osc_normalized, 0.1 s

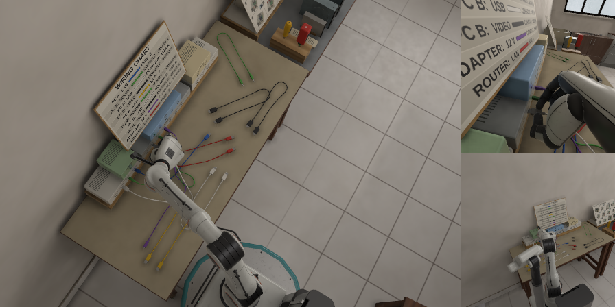R 666 -312 63, 47 -9 -88, -10 -99 5, 2, tips 22 49 154, 26 80 157, 9 64 89, -14 62 79, -31 59 72. Base. Camera 135 172 1973, 13 -31 -94, -85 -52 6

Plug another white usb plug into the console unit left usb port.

[0.002, -0.001, -0.004, 0.001, -0.001, -0.007, 1.00, 0.000, 0.000, 0.000, 0.000, 0.000, 0.000, 0.000, 0.000, 0.000, 0.000, 0.000, 0.000, 0.000, 0.000, 0.000, 0.000, 0.000, 0.000]
